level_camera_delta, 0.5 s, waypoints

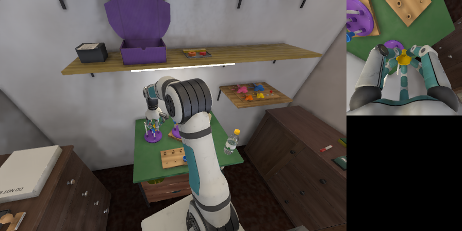R -117 616 609, 1 100 0, -100 1 -5, 31, tips 0 -23 146, 21 -7 145, 13 18 145, -14 19 146, -22 -8 146. Base. Camera 1669, 0 66 76, 100 0 0

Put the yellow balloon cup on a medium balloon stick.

R409489568501523500485t500509496i488505494m494489494r506488494l514505493 B500500500
